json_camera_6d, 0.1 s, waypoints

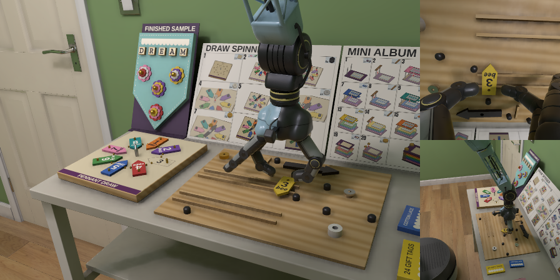R 166 81 905, 7 91 41, -86 -15 48, 41, tips 0 -33 158, 30 125 157, 0 31 160, -30 124 157. Camera 495, -8 -91 -40
{"arm": {"position": [0.166, 0.081, 0.905], "rotation": [-0.502, 0.388, -0.773, -0.862, -0.152, 0.484], "gripper": 0.041, "thumb": [0.000, -0.033, 0.158], "index": [0.030, 0.125, 0.157], "middle": [0.000, 0.031, 0.160], "ring": [-0.030, 0.124, 0.157]}}

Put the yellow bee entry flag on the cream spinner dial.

{"arm": {"position": [0.167, 0.092, 0.909], "rotation": [-0.502, 0.393, -0.770, -0.862, -0.158, 0.481], "gripper": 0.040, "thumb": [0.000, -0.033, 0.158], "index": [0.030, 0.125, 0.157], "middle": [0.000, 0.031, 0.160], "ring": [-0.030, 0.124, 0.157]}}
